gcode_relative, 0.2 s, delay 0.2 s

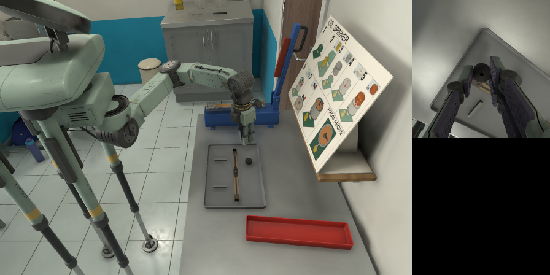R 684 60 75, 7 1 -100, 50 -87 3, 23. Base. Camera 554 -779 778, -2 77 -63, 100 -4 -8

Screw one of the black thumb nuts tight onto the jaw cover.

G91 G1 X-11.6 Y23.4 Z13.6 A0.0 B-5.1 C6.3 S18.7
